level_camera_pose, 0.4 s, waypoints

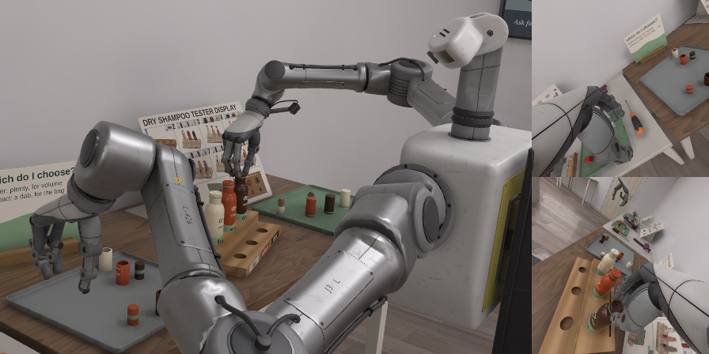R -26 484 1679, -1 100 -1, -64 -2 -77, 20, tips 15 31 134, 26 68 135, 6 67 135, -11 46 60. L -252 446 941, 0 100 0, 82 0 -57, 57, tips 13 -14 134, 26 -87 135, 7 -87 135, -11 -43 71. Base. Camera 1497, 2 28 96, 100 -7 0
R493621670499600499436498423020t500500500i500500500m500500500r500500500 L437611485500600500582500443057t500500500i500500500m500500500r500500500 B500500500

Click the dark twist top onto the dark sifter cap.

R493621670499600499436499423023t500499500i500501500m500501500r500499501
